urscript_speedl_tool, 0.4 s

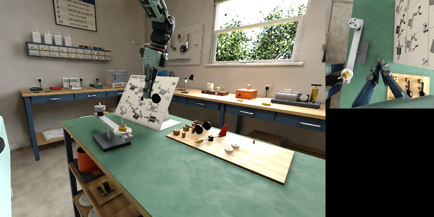R -66 97 681, -23 97 11, 42 0 91, 7. Base. Camera 294, 1 23 97, 100 -2 0

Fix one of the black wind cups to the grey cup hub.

speedl(in_tool([0.212, -0.069, 0.055, 0.14, 0.02, -0.55]), a=5)
rq_move(255)
set_base([0.000, 0.000, 0.000])
